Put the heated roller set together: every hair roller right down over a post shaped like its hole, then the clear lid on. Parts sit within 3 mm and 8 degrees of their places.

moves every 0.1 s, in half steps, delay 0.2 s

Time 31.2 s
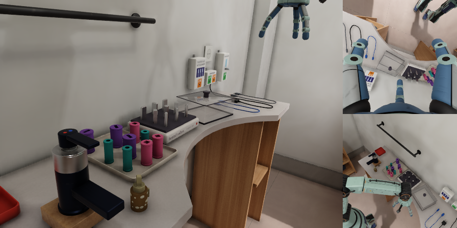C519 R601500467501600500430501429142t500418647i571541647m429541647e624417386

hold
B505503500
B516509500
B530516500
B540521500
B543523500
B537520501
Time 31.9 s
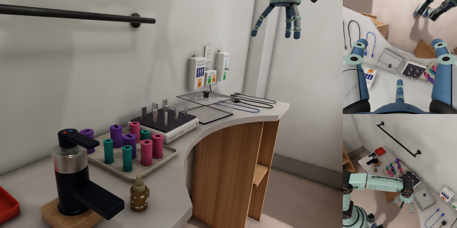C519 R592499469500600500430500429142t500418647i571541647m429541647e617417388

B526514501
B510506500
hold
hold
hold
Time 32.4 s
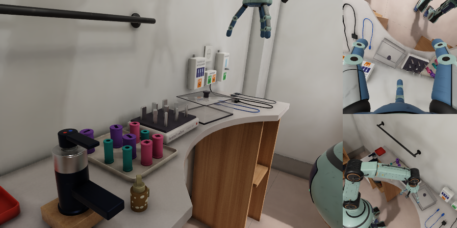C519 R574500474501600500430501428142t500418647i571541647m429541647e598417393

hold
hold
hold
hold
R478514483501506501500t500512500i490494500m510494500
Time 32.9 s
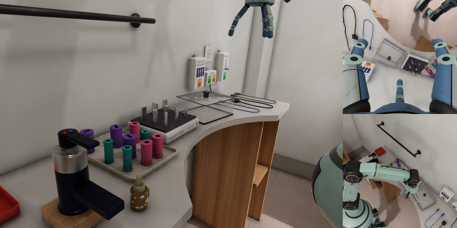C519 R576500474501600500430501428142t500418647i571541647m429541647e599417393

R453530465504512501500
R435540452506516503500t500510499i491495499m509495499
R425546443506520503500t500507499i491495499m509495499
R421548439506522503500t500506500i490495500m510495500
R421548439507522504500t500506500i490494500m510494500
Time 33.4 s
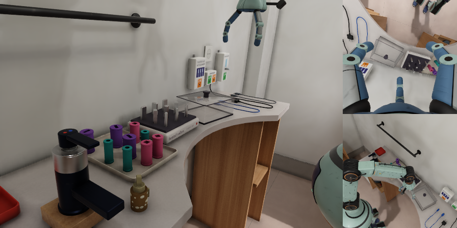C519 R564507466500600504423502436122t500431647i560534647m440534647e598416389

R419552437506520505500t500506500i489494500m511494500
R419550440506520505500t500507500i490494500m510494500
R419550440506520505500t500508500i490494500m510494500
R419550440505518507500t500508500i490494500m510494500
R421550439503518506500t500509500i490494500m510494500
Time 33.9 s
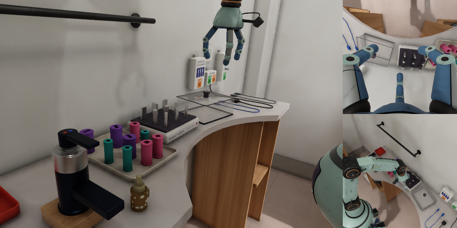C519 R542520450498599511412504452091t500441647i544525647m456525647e594416386

R424548441503518506500t500509500i495497500m505497500
R419548440503518506500t500511500i496497500m504497500
R419548440503516506500t500512500i497498500m504498500
R421548441503514506500t500503500i495497499m505497499
R419550440503514506500t500513497i479488493m520488493
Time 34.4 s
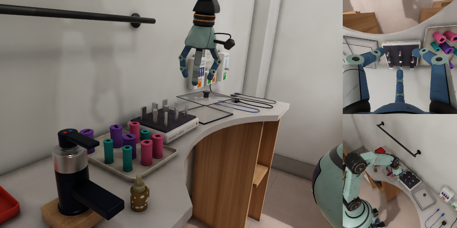C519 R520534433496599516405502468065t500456647i534519647m466519647e583419387

R421550439503514506500t500505499i494497499m506497499
R421550441503512506500t500516496i486492495m514492495
R421550441503512506500t500497501i510506503m490506503
R422550440503512506500t500495502
R422550440502510504500
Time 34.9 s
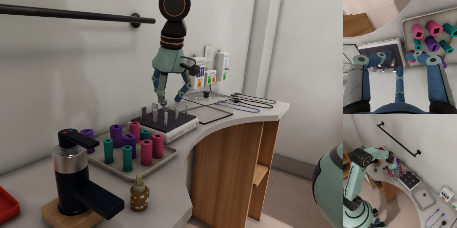C519 R498548417495598520402499480032t500472644i519511643m481511643e565428386

R425548443502508504500
R434540451502506504500
R450530463500504503500
R472516480500502503500
R491506495
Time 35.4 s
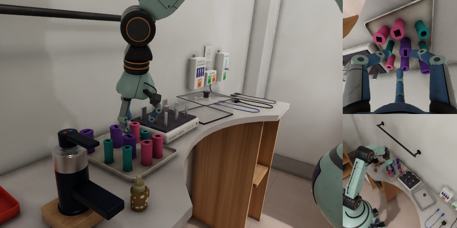C519 R478560402494597523401496489055t500464647i530517646m469518646e547440381

hold
R501500501500500500500
hold
Rt500501500
R500502508t500507498i492495498m508495498
R502508515t500503500i498499500m502499500
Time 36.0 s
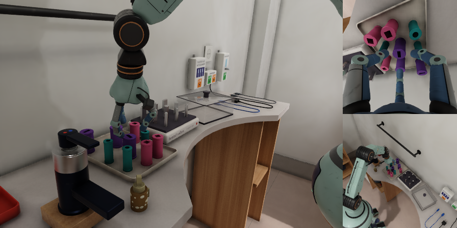C519 R475561401493597523401495489055t500464647i530518646m469518646e544443380

R501522511t500509498i489494497m511494497
R499534504t500499501i501501501m499501501
R499538501i503502501
R500536500i505503502m495503502
R500526500
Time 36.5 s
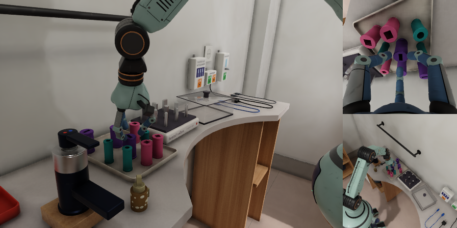C519 R475567403493597523401495489041t500470646i524514645m476514645e542446381

R500518500
hold
R500502500
hold
hold
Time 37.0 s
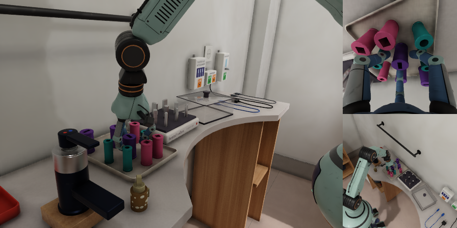C519 R475572403493597523401495489049t500468647i528516647m472516647e540449382

Rt500505500i496497500m504497500
hold
Rt500505500i495497500m504497500
Rt500505500i495498500m505498500
Rt500505500i495498500m505498500
Rt500505500i499500500m501500500
Rt500503499i495497498m505497498
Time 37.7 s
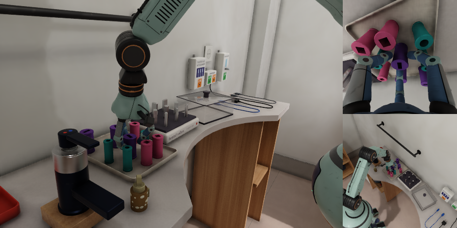C519 R475572403493597523401495489037t500474647i523513647m476513647e540449382

Rt500507497i489493495m511493495
Rt500511495i483490492m517490492
Rt500513494i482490491m517490491
Rm517491492
Ri483491492m516491493
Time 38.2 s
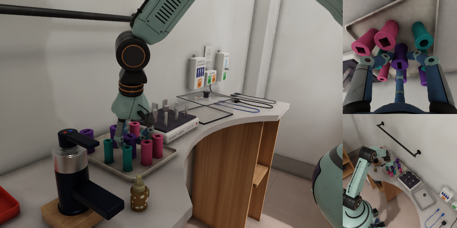C519 R475572403493597523401495489033t500476646i522512647m478512646e540449382

Rt500512495
hold
hold
R500474500
R499446504
R496428531500498500500
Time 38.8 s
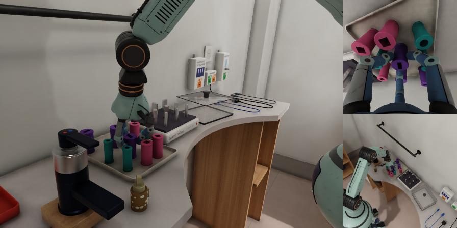C519 R475572403493597523401495489033t500477646i522512646m478512646e540449382

R495426565499494499500
R501434588497490500500
R512448597497488500500
R522460601499488499500
R529468605500486497500
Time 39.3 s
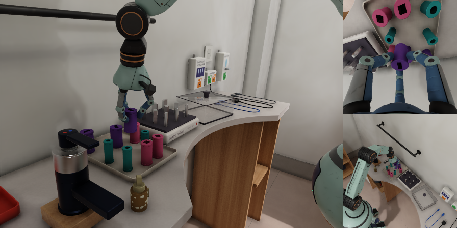C519 R475555415492597522401495485033t500477646i522512646m478512646e547442386

R532476605499486499500
R535484607499486499500
R533490606501488499500
R532496602501490499500
R527506587499490499500
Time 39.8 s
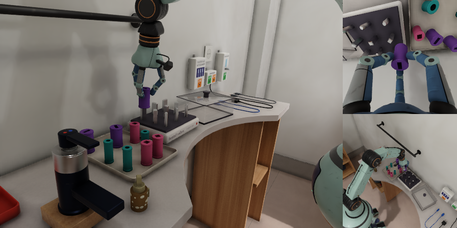C519 R483547444491598518404496472033t500477646i522512646m478512646e554440398

R520512567499492499500
R510510536500496500500
hold
hold
hold
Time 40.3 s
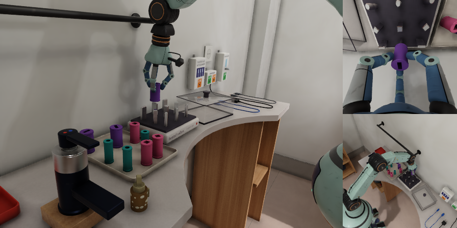C519 R489548464490598516406497465033t500477646i522512646m478512646e556445408

R500502497503502500500
R500506497501504501500
R500512497
R500518500
R500526500
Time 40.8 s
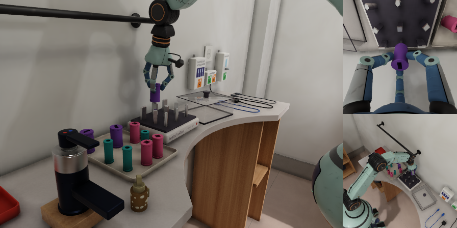C519 R489549464490598518406496466033t500477646i522512646m478512646e556444408

R500532500
R500540500
R501542499
R501536499
R501522499
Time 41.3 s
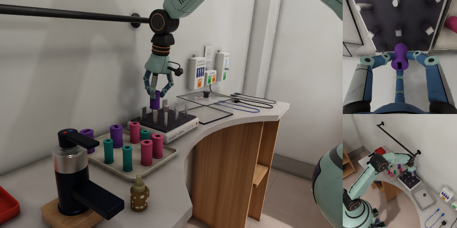C519 R489556464490598518406496467033t500477646i522512646m478512646e554448410

R501510499
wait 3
Rt500506498i491495497m508495497
R501498499t500501500i499500500m501500500
Rt500498500i502501500m498501500
R500494500t500496500i504502500m497502500
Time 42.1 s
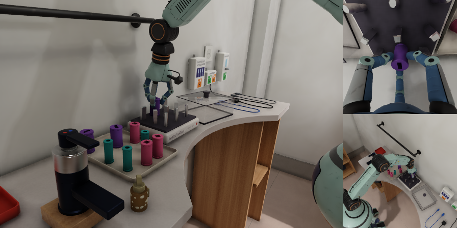C519 R489562464490598518406496466034t500476646i522513647m478513646e553450411

R500476500t500489500i509505500m492505500
R498456496t500489500m492505500
R491456481503492500500t500493500m495503500
R481464461504482498500
R466480439504474498500
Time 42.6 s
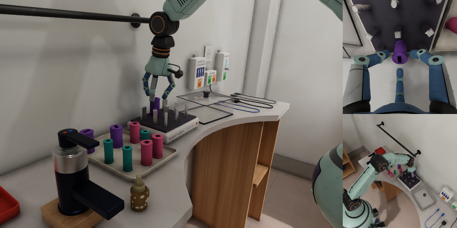C519 R489555463490598518406496466054t500465647i530518647m469518647e554448409

R451492423504468501500
R441504414506464503500
R435510411507464501500
R435516414507464501500
R431518413506464503500
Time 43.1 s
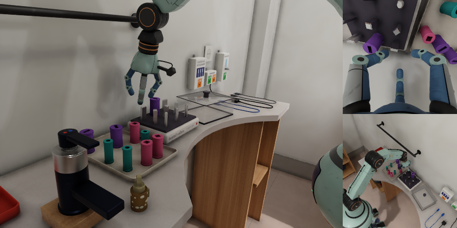C519 R477552444484597519419499441056t500464647i531518647m469518647e552444400

R431520415506464503500
R430522417507464501500
R428524421507468501500
R429522427506472503500
R438520441506480503500
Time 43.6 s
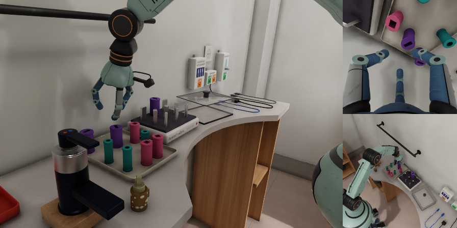C519 R458558421477595519443503418056t500464647i531518647m469518647e543449391

R450516457504486501500
R471508479
R488502492
R500500500499500501500
hold
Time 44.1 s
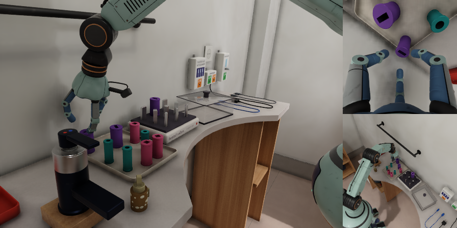C519 R444562409474595520456506411056t500464647i531518647m469518647e534458384

hold
R499524501t500501500i499499500m501500500
R500548503t500504499i494496498m506497498
R501552501t500503500i497498500m503498500
R500540500t500505499i494496498m506496498
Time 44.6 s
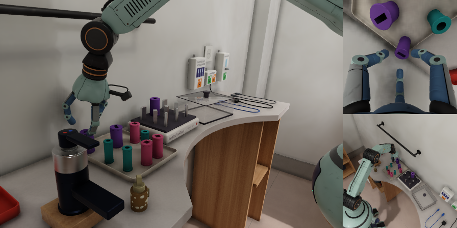C519 R444565409474595519456506411055t500465647i531518647m469518647e534459384

R500522500t500499500i500500501m499500500
Rt500499500
R501500499t500499501i502501501m498501501
hold
R500500500t500504501i495497500m503498501
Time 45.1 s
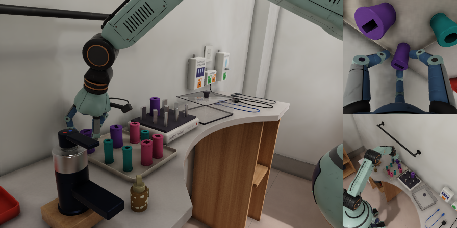C519 R444572409474595519456506411048t500467646i527516647m472516646e531464385

Rt500505500
Rt500506500i495497500m504498500
Rt500506500i495497500m505498500
Rt500506500i495497500m505498500
Rt500501499i498499499m501500499
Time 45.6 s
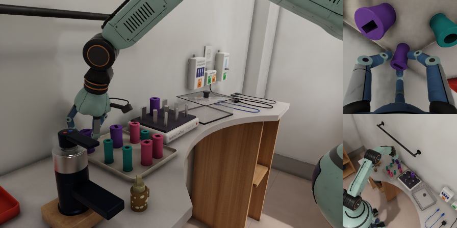C519 R444572409474595519456506411039t500473647i523513647m475514647e531464385

Rt500505497i492496496m507496497
Rt500510495i486492493m513492494
Rt500514494i482490491m517490492
Rt500513495i483491492
hold
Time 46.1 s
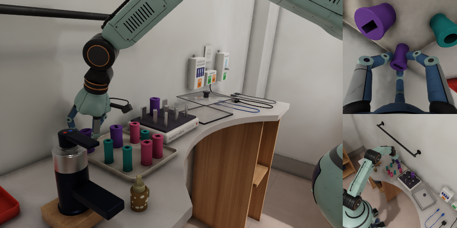C519 R444572409474595519456506411034t500476646i521512646m477513646e531464385

hold
R500468500
R504434504
R524422524
R545428552
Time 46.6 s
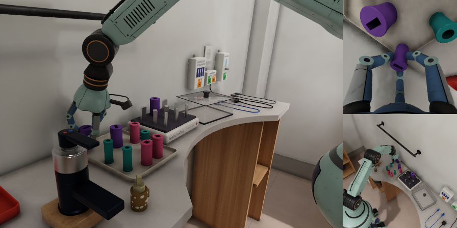C519 R444567409473594519456506410033t500476646i520511646m477514646e532463385

R557436571499502499500
R560450579499504499500
R565462583499506499500
R568472586498506496500
R566476585498504496500
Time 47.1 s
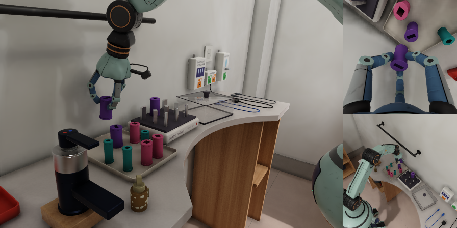C519 R458551426474595519454505411033t500476646i520511646m477514646e544448390

R568476586500504497500
R568478586500506497500
R568478586498506496500m515489493
R568482586498506496500
R566486587500506497500
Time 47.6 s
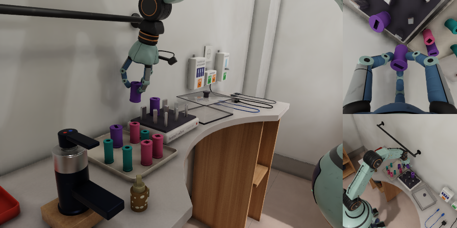C519 R477544449477596519450505414033t500476646i520511646m477513646e555440399

R568494589500504497500
R566506585499504499500
R550528567499504499500
R533540547500504497500
R517530523
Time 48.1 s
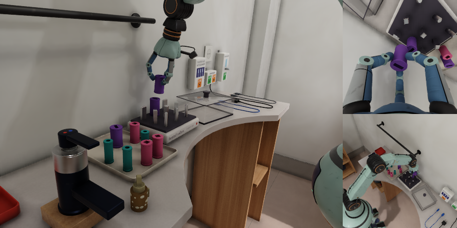C519 R495543472480596518446504416033t500476646i519511646m477513646e563439409

hold
hold
hold
R500502497494498495500
R501504496491496489500
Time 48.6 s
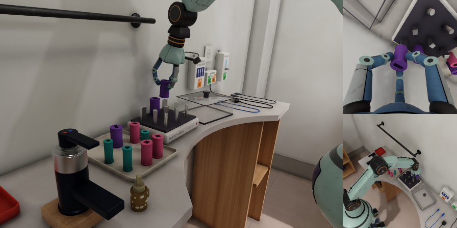C519 R499548476481597518445505416033t500476646i519511646m477513646e563443413

R503506497
R501508499
R500510500
R500514500499500499500
R500522500
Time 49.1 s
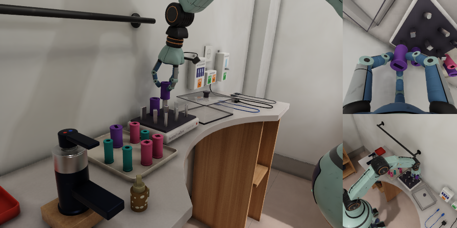C519 R499550476486598514447504415033t500476646i519511646m477513646e562445414

R500532500
R500540500i486491493m516490493
R501544499
R501534499
R501522499
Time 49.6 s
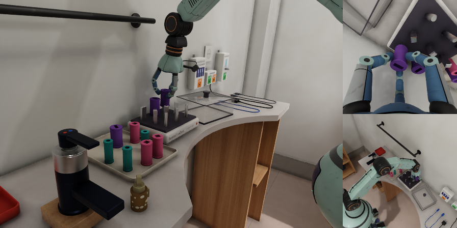C519 R499558476486598513447504415033t500476646i519511646m477513646e559448416

R501510499
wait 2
Rt500510497i490493495m513493495
R501498499t500503499i496498499m505497499
Rt500499500i501501500m499500500
R500494500t500497500i503502500m498502500
R500470500t500495500i504502500m496502500
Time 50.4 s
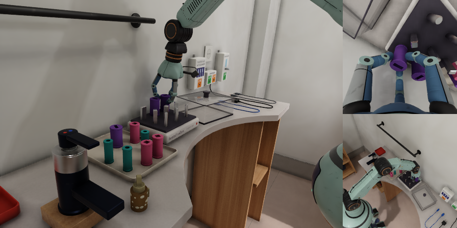C519 R499562476486598513447504415034t500475646i519511646m476513646e558451418

R497448494t500490500i511506500m492506500
R480450463499496501500t500492500m494504500
R460466425497492503500i507504500m497502500
R446484408496490504500
R442500406493490505500m501500500
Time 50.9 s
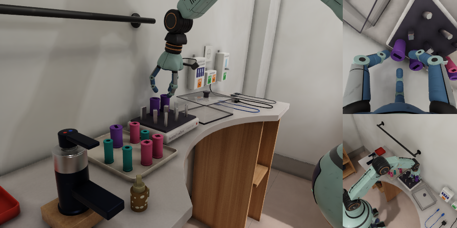C519 R497553472485598513448503415053t500465647i528516646m469517647e560446414

R442512409492488503500
R442520409492488503500
R442524412490490505500
R442528412492490506500
R442530412493490505500
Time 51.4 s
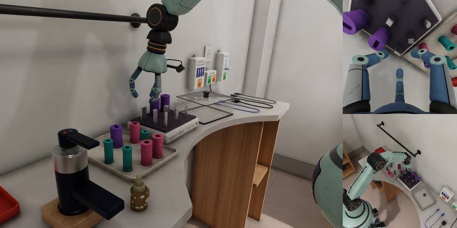C519 R481554447481598506457497410056t500464647i531518646m469518647e554444405

R444530416493492505500
R451528429493494505500
R463522442494494503500
R480510468497496503500
hold
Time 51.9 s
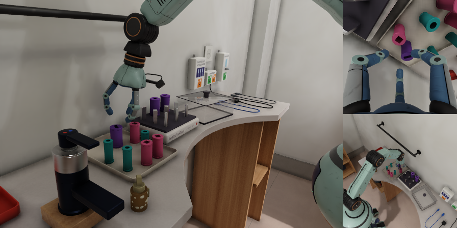C519 R466562424477597498465490407056t500464647i531518646m469518647e545450398

hold
hold
R500524500t500505500i496498500m505498500
R499544499
R500546500t500505500i496498500m504498500
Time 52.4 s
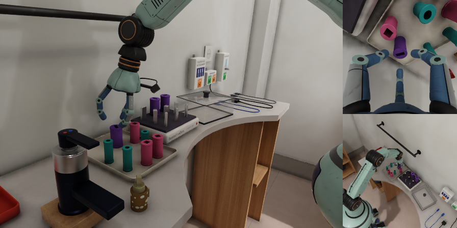C519 R463563420476597496467488407056t500464647i531518646m469518647e543451396

R500532500t500505500i496498500m504497500
R500516500t500505500i496498500m504497500
Rt500505500i496497500m504497500
Rt500505500i496497500m504497500
Rt500505500i496497500m505498500
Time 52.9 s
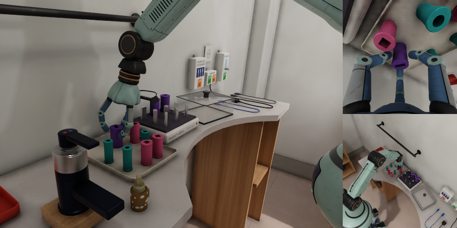C519 R463572419476597496466488407041t500472647i525515646m475514647e540456398

Rt500501499i499499499m502499499
Rt500505498i493496497m508495497
R500498500t500510495i487492494m514491493
R500478500t500514494i483491492m517490491
R501454501500502500500m515491493
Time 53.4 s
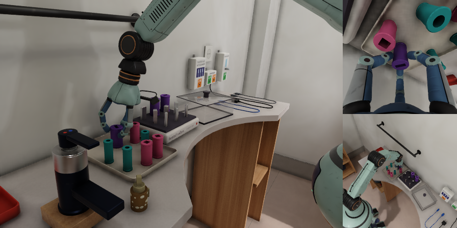C519 R463572419476597496467488407035t500475647i523513646m478513647e540456398

R503440508499516499500
R505436518498530496500
R510440525498536496500
R516448530498538496500
R523460537498538496500
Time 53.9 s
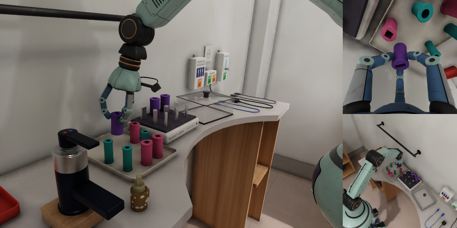C519 R464561421477597498456488411033t500476646i522513646m479512646e544450396

R529468543498538496500
R532478545498538496500
R533482547500538497500
R532486545500538497500
R526488543501538499500
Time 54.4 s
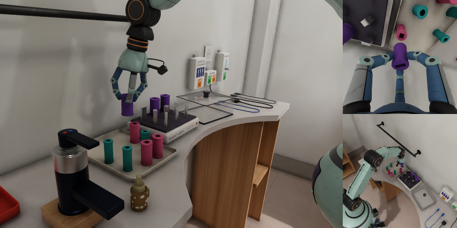C519 R471550432481598504426489433033t500476646i522513646m479512646e550444398

R522490541501538499500
R517492540501538499500
R515498538501538499500
R510502534503536500500
R507506528503532500500
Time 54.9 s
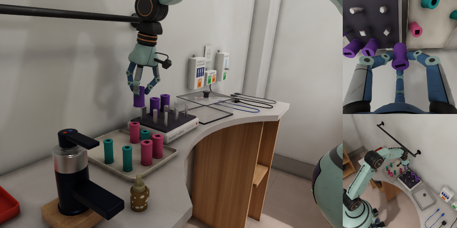C519 R478547444485598511407490464033t500476646i522513646m479512646e553442401

R507508522501526501500
R505506513
hold
R500500500501500499500
hold
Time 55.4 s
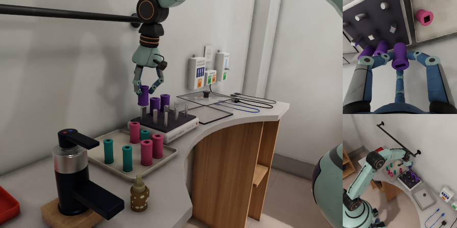C519 R480548451488598516401490489033t500476646i522513646m479512646e553444403

hold
R500502500501504501500
R501506501503508503500t500512495m514490493
R501510501
R501516501
